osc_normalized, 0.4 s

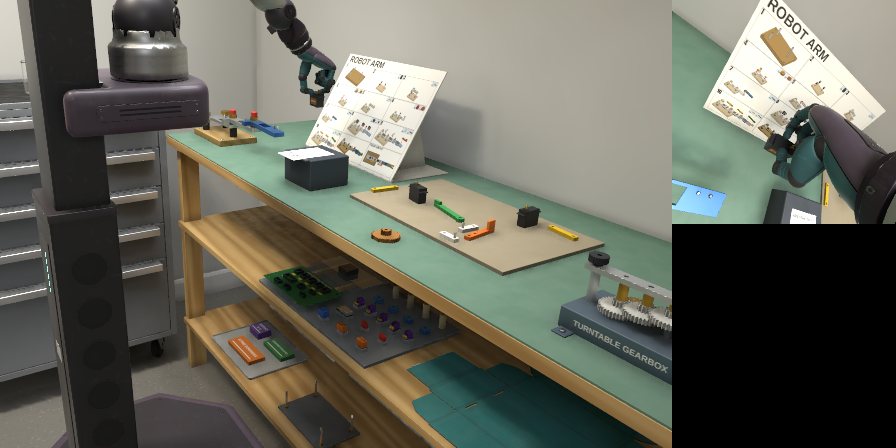R 566 225 1028, 0 -1 -100, 100 -5 0, 7, tips 18 31 107, 19 61 108, 7 45 62, -10 43 56, -22 42 51. Base. Camera -301 -1179 1301, 52 78 -36, 84 -55 4

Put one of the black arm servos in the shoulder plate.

[0.000, -0.001, 0.000, 0.000, 0.000, 0.000, 1.00, 0.000, 0.000, 0.000, 0.000, 0.000, 0.000, 0.000, 0.000, 0.000, 0.000, 0.000, 0.000, 0.000, 0.000, 0.000, -0.002, 0.407, -0.003]
